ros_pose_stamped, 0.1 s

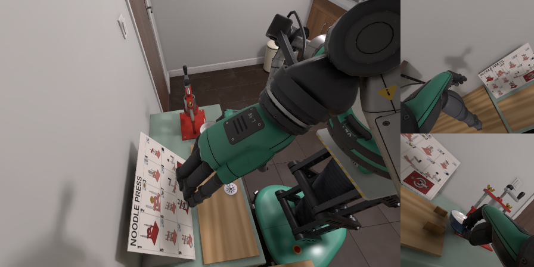R 400 -371 71, 57 -10 -81, 80 -15 58, 0, tips 15 41 124, 24 53 126, 6 55 125, -10 41 57, -21 41 52. L 512 155 561, 0 0 -100, -100 0 0, 96, tips 15 12 123, 21 -106 124, 4 -106 125, -13 -107 122, -28 -104 102. Base. Camera 553 306 837, -4 -66 -75, -98 17 -9
right_pose: {position: {x: 0.3998, y: -0.3705, z: 0.0712}, orientation: {x: 0.732, y: 0.609, z: 0.197, w: 0.235}}
right_gripper: {position: 0.0000}
right_thumb: {thumb_x: 0.0151, thumb_y: 0.0411, thumb_z: 0.1238}
right_index: {index_x: 0.0244, index_y: 0.0532, index_z: 0.1256}
right_middle: {middle_x: 0.0065, middle_y: 0.0547, middle_z: 0.1253}
right_ring: {ring_x: -0.0097, ring_y: 0.0408, ring_z: 0.0572}
right_little: {little_x: -0.0215, little_y: 0.0407, little_z: 0.0522}
left_pose: {position: {x: 0.5118, y: 0.1549, z: 0.5615}, orientation: {x: -0.707, y: 0.707, z: 0.001, w: 0.001}}
left_gripper: {position: 0.0960}
left_thumb: {thumb_x: 0.0151, thumb_y: 0.0120, thumb_z: 0.1231}
left_index: {index_x: 0.0211, index_y: -0.1057, index_z: 0.1242}
left_middle: {middle_x: 0.0040, middle_y: -0.1062, middle_z: 0.1253}
left_ring: {ring_x: -0.0125, ring_y: -0.1069, ring_z: 0.1215}
left_little: {little_x: -0.0281, little_y: -0.1044, little_z: 0.1022}
base: {forward: 0.0000, left: 0.0000, turn_left: 0.000}

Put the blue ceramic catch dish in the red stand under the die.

right_pose: {position: {x: 0.4008, y: -0.4266, z: 0.0628}, orientation: {x: 0.750, y: 0.586, z: 0.189, w: 0.241}}
right_thumb: {thumb_x: 0.0173, thumb_y: 0.0588, thumb_z: 0.1163}
right_index: {index_x: 0.0211, index_y: 0.0434, index_z: 0.1209}
right_middle: {middle_x: 0.0052, middle_y: 0.0451, middle_z: 0.1204}
right_ring: {ring_x: -0.0104, ring_y: 0.0415, ring_z: 0.0567}
right_little: {little_x: -0.0210, little_y: 0.0405, little_z: 0.0524}
left_pose: {position: {x: 0.5117, y: 0.1551, z: 0.5618}, orientation: {x: -0.707, y: 0.707, z: 0.001, w: 0.001}}
base: {forward: 0.0001, left: -0.0001, turn_left: 0.000}
